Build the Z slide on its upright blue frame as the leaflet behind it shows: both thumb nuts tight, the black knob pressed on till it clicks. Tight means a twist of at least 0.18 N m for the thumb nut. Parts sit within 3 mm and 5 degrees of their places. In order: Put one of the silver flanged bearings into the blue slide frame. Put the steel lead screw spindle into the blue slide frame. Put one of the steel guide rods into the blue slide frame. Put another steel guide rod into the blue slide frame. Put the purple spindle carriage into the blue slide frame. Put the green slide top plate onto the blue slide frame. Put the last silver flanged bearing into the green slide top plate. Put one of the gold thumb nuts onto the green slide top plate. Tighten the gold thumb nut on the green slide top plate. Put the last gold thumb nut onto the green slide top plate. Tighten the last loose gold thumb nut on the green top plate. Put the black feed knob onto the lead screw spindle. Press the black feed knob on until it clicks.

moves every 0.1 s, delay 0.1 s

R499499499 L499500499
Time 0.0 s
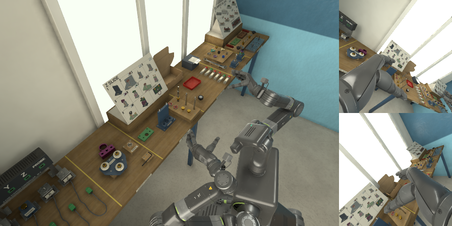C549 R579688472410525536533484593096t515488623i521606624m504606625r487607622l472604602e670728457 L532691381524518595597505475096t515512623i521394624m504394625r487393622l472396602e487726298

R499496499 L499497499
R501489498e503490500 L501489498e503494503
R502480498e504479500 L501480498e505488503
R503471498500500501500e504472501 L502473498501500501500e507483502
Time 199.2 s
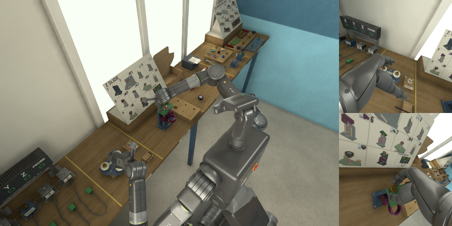C549 R477746475499600500478500598030t516524625i524569626m506569625r490541563l479539557e557686478 L436736390504564577600500495096t515512623i521394624m504394625r487393622l472396602e469751288

Rt499501500l500500502
hold
Rt499502500i500498500m500498500r500500501l500500502
R502500501t500506500i500494500m500495500
Rm500495500
Rt500505500i500494500m500495500
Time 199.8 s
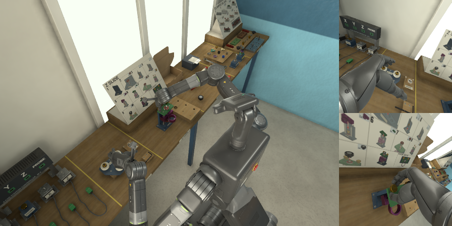C549 R477746475499600500478500598025t515527625i524567626m506567625r490540566l478539559e557686478 L436736390504564577600500495096t515512623i521394624m504394625r487393622l472396602e469751288

R501499500t500500499i500499500m500495500
Rt500505499i499497499m500498499
Rt501519495i498491497m500493497r500500498l501501498
Rt503527491i498487496m499490495r500500497
Rl501501497
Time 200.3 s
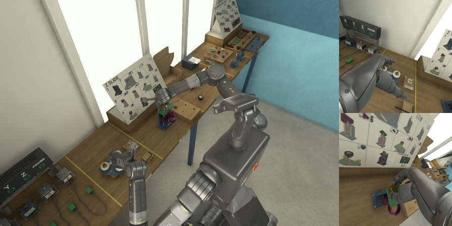C549 R477746475500600500478500598018t515530625i524563626m506563625r490540564l479540558e557686478 L436736390504564577600500495096t515512623i521394624m504394625r487393622l472396602e469751288

Rt503526491i498486496m499488495r500500497
Ri498486495r500500497l500500498
Rt503526490m500487494l500500498
Rt503527490i498486495r500500497l500500498
Rt503528489i497486495l500501498
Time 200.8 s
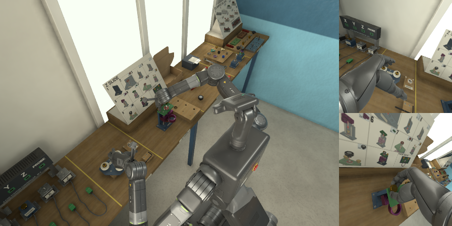C549 R477746475499600500478500598017t515530625i525562625m506562625r491540560l479540554e557686478 L436736390504564577600500495096t515512623i521394624m504394625r487393622l472396602e469751288

R502499500501503500500t503529489i497485495r499501497l500501498
R502499500501510500500t503529488m499486494l500501498
R502499500500517500500t503530488l500501498
R502499501500520500500t504531487i497483494m500485493r500501498
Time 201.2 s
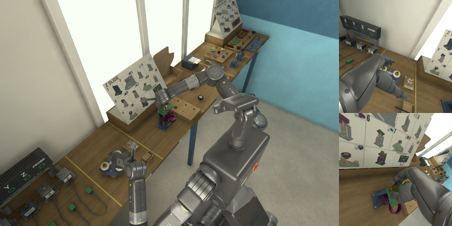C549 R477746475499600500487500599017t514530624i524562626m506563625r490541558l478541552e556686477 L436736390504564577600500495096t515512623i521394624m504394625r487393622l472396602e469751288

R502499501500520500500t506533485i496483493m500484492
R502499500500520500500i496483493r500501499
R502499500500520500500t509533485m499483492r500502499
R503498500500520500500t511533486
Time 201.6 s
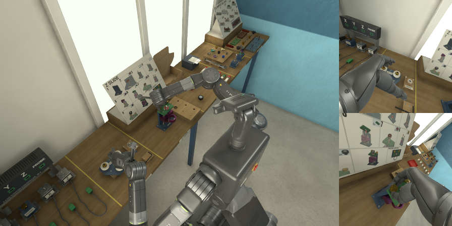C549 R477746475499600500518500598016t509531624i524561625m506563625r490542556l478542551e549687472 L436736390504564576600500495096t515512623i521394624m504394625r487393622l472396602e469751288

R503498500500519500500
R503498500500514500500t515533486
R504498500500510499500
R504498500500508500500t517533485m498482491
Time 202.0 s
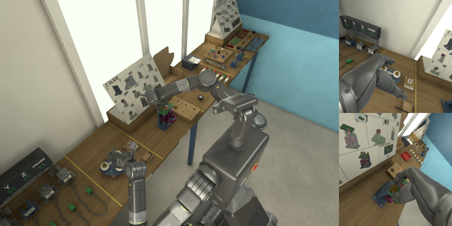C549 R477746475500600501537500593016t507531623i524560625m507564625r490543555l478542551e545689469 L436736390504564576600500495096t515512623i521394624m504394625r487393622l472396602e469751288

R502499500500499500500
Rt518534485
hold
Rt519534485
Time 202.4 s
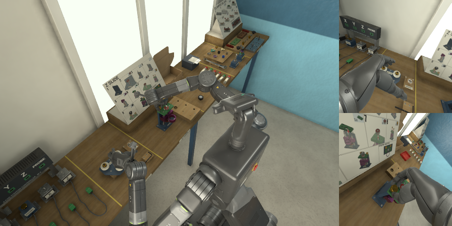C549 R477746475500600501535499594016t508531624i524560625m505563625r490543555l478542551e545689469 L436736390504564576600500495096t515512623i521394624m504394625r487393622l472396602e469751288

hold
Rt516530488i497486495m500485493
Rt507513497i499494498m500493498
Rt499500500i500501500m499500500
Rt500499500m500501500
Rt501499500i499502500m500502500
Rt501499500i499502500m500502500
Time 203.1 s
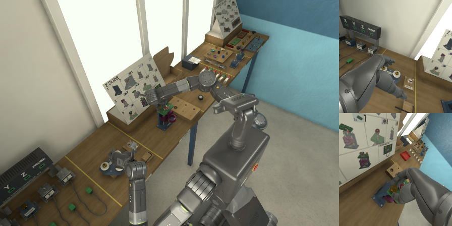C549 R477746475500600501536500593020t507528624i525562625m505565625r490543555l478542551e545689469 L436736390504564577600500495096t515512623i521394624m504394625r487393622l472396602e469751288

Rt501496500i500504500m500504500
Rt505491500i500510500m500509500r500499502l500500503
Rt506492500m501506500r500498506l501498505
Rt505496500i499505500r500498504l500499503
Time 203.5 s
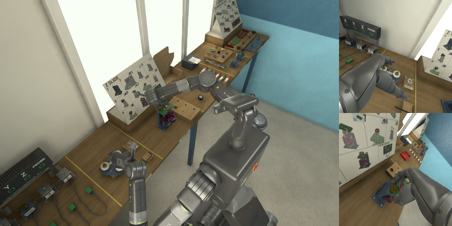C549 R477746475500600501536500593036t512521624i524571625m505572625r490542558l478541554e545689469 L436736390504564577600500495096t515512623i521394624m504394625r487393622l472396602e469751288

R502498500t503500500r500498506l501498505
R503489500r500499505
R505477501
R516472508l500500502e515477503
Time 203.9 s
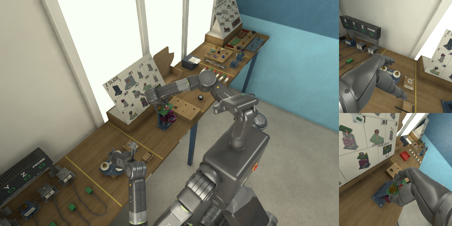C549 R477744475500600501536500593036t514521624i524572625m506572625r490540564l479539558e545688469 L436736390504564576600500495096t515512623i521394624m504394625r487393622l472396602e469751288

R530475518500500501500t501498500i500502500m500502500r500500501e529474513
R541487526501498505500t500493500i500508500m500508500r500500501e545481527
R545501529501495510500t500489500i500511500m500511500e557492536
R546512531502493512500m500508500e562500536
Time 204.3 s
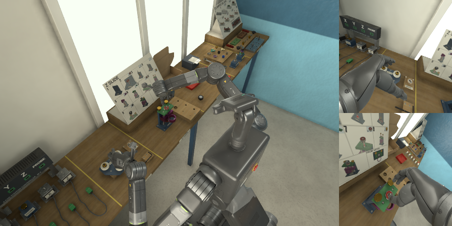C549 R491737484493600502533501594049t515515624i524579625m506580626r490540566l479539560e562679478 L436736390504564577600500495096t515512623i521394624m504394625r487393622l472396602e468751288

R546515531502493511500
R546515531502493510500
R546516531501493510500
R546517531501494510500
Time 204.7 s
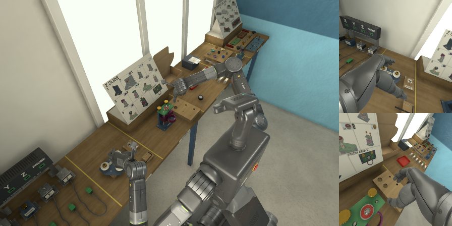C549 R508744498477597502523503597058t515510624i524583625m506583625r490540566l479539560e589683491 L436736390504564577600500495096t515512623i521394624m504394625r487393622l472396602e469751288

R547517531501494510500
R547517532502494510500
R547517533502494511500
R546517532502494511500
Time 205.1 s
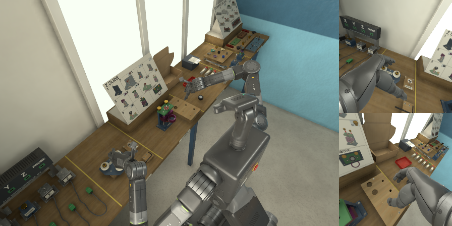C549 R523750509465594502515504599058t515510624i524583625m506583625r490540566l479539560e610691494 L436736390504564577600500495096t515512623i521394624m504394625r487393622l472396602e469751288

R546517532502494510500
R546517532502494510500
R546517533502494510500
R546516533502494511500
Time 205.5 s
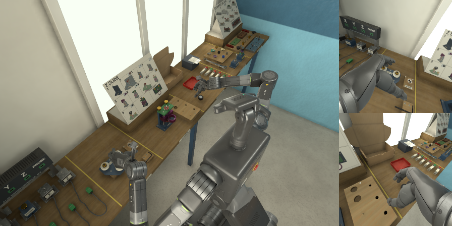C549 R543757524450587500504503600058t515510624i524583625m506583625r490540566l479539560e644709486 L436736390504564577600500495096t515512623i521394624m504394625r487393622l472396602e469751288

R545517532502494511500
R538521529501494509500
R526525523501495507500
R511527515501497505500
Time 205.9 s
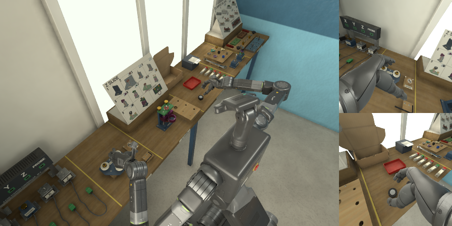C549 R558766535440580496496501600058t515510624i524583625m506583625r490540566l479539560e657716476 L437736390504564577600500495096t515512623i521394624m504394625r487393622l472396602e469751288

R499525506
R493516500
hold
hold
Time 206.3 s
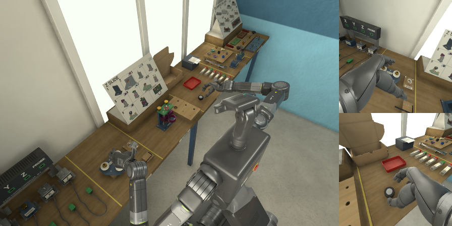C549 R557773537438578496495501600058t515510624i524583625m506583625r490540566l479539560e656716477 L436736390504564576600500495096t515512623i521394624m504394625r487393622l472396602e469751288

hold
hold
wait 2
R498500501
R497500501
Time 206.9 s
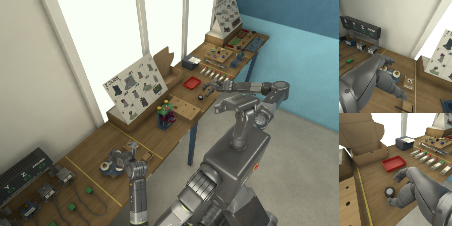C549 R557773537438578496495501600058t515510624i524583625m506583625r490540566l479539560e656716477 L436736390504564576600500495096t515512623i521394624m504394625r487393622l472396602e469751288

hold
hold
hold
R497504499
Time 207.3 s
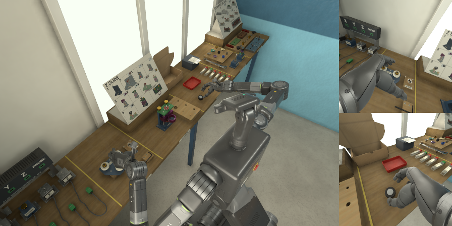C549 R557773537438579496495501600058t515510624i524583625m506583625r490540566l479539560e655716478 L436736390504564576600500495096t515512623i521394624m504394625r487393622l472396602e469751288

R495509499
R492514499
R490516499501500499500
R492516499
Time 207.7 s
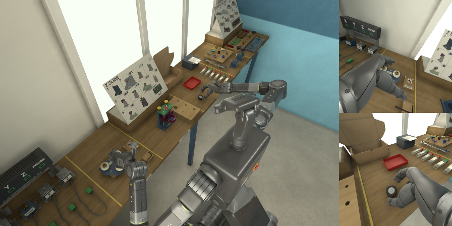C549 R555777537438579496495501600058t515510624i524583625m506583625r490540566l479539560e653715480 L436736390504564576600500495096t515512623i521394624m504394625r487393622l472396602e469751288

R495514499
R498511500
R498507500
hold
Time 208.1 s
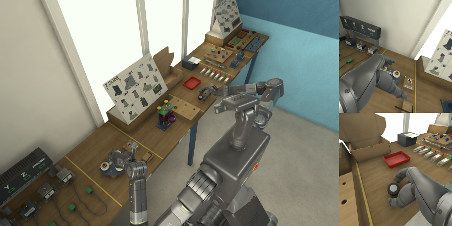C549 R553783536439579497495500600058t515510624i524583625m506583625r490540566l479539560e649715483 L436736390504564576600500495096t515512623i521394624m504394625r487393622l472396602e469751288

hold
R500499500
Rt500507500i500495500m500495500
hold
Ri500495500m500495500
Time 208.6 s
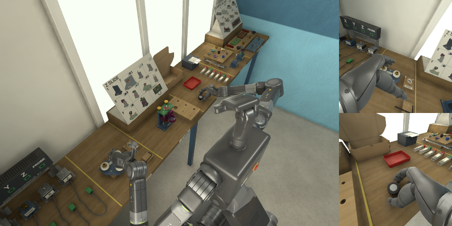C549 R553783536439579497495500600050t515515624i524580625m506579626r490540566l479539560e649715483 L436736390504564576600500495096t515512623i521394624m504394625r487393622l472396602e469751288

Rt500504500i500495500m500495500
Rt500504500i500495500m500495500
Ri500495500m500495500
Rt500503500i500495500m500495500
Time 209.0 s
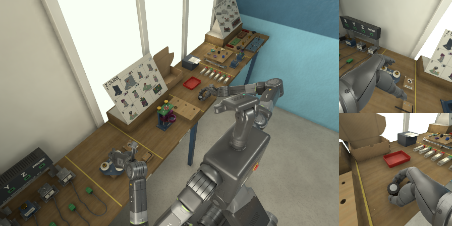C549 R553783536439579497495500600041t515519624i523574625m506574626r490540566l479539560e649715483 L436736390504564576600500495096t515512623i521394624m504394625r487393622l472396602e469751288

Rt500499500i500495500m500494500
Ri500498500m500500499
Rt501508499i500498500m500497499r500500499l500500499
Rt501518497i499495499m500494498r500500497l500500497
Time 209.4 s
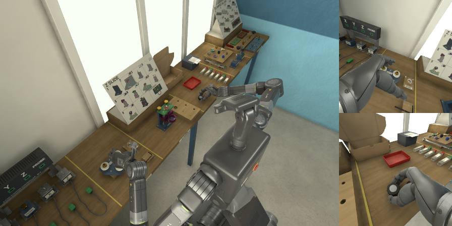C549 R553783536439579497495500600039t515517624i524571625m506572625r490540566l479539560e649715483 L436736390504564576600500495096t515512623i521394624m504394625r487393622l472396602e469751288

Rt502524495i499491498m500490497l501500497
R499497499t501521495r500500497
R499492499t502522495i499488497m500488496r500500497l501501498
R494484495500501500500l501500498
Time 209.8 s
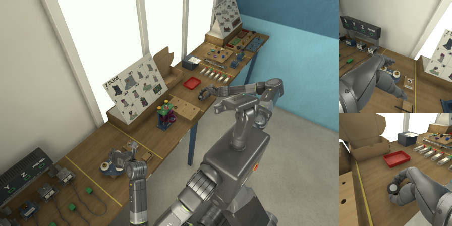C549 R553783536439579497495500600035t515521624i524571626m506572625r490540562l479539557e649715483 L436736390504564576600500495096t515512623i521394624m504394625r487393622l472396602e469751288

R485477487500503500500r500500497l500500498
R474472479500505500500l500500498
R466469473500506500500r500501497l500500498
R462466470500506500500
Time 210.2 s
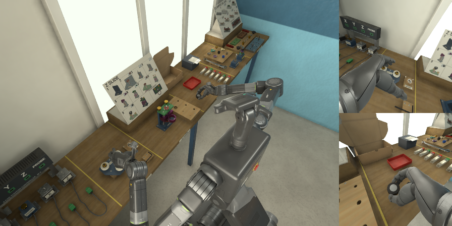C549 R546773531439579500500500600035t515521624i524571625m507571625r490540559l479540554e649714483 L437736390504564576600500495096t515512623i521394624m504394625r487393622l472396602e469751288

R462466469500507500500l500501498
R462467469500507500500r499501498
R462467468500507500500
R462466469500507500500
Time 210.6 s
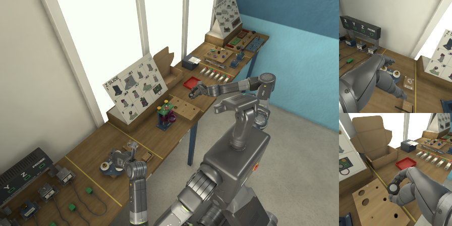C549 R531760518439579506510500600035t515521624i524571625m507571625r490541557l479541552e638710489 L436736390504564576600500495096t515512623i521394624m504394625r487393622l472396602e469751288

R462466469500507500500r500502499l500501499e450477515
R462466469500506500500e446474511
R462467469500506500500
R462468468500507499500
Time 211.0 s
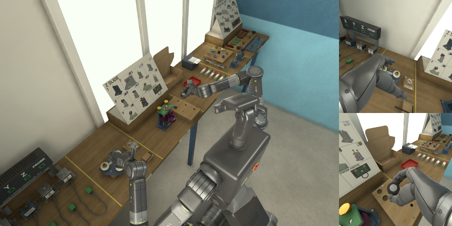C549 R516747506440579512519500598035t515521624i524570625m507571625r490543556l478542551e618702495 L436736390504564576600500495096t515512623i521394624m504394625r487393622l472396602e469751288

R462467467500509500500
R462471465500508500500
R462477463500505500500e441478488
R464486461500503500500e444483485
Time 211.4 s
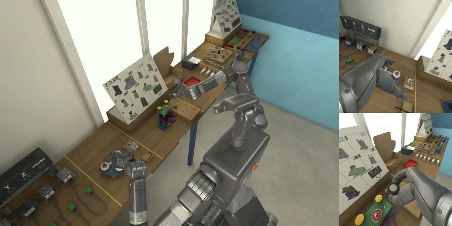C549 R501735492441579518529500596035t515521624i524570625m507571625r490543556l478542551e594692494 L436736390504564576600500495096t515512623i521394624m504394625r487393622l472396602e469751288

R468496461500503500500e448490484
R477505470e459498486
R488511484
R498511496
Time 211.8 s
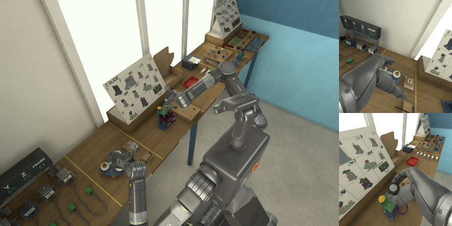C549 R489735477443579521533499594035t515521624i524570625m507571625r490543556l478542551e572688487 L436736390504564577600500495096t515512623i521394624m504394625r487393622l472396602e469751288

R502507501499500501500
R502501501
R501499500
hold
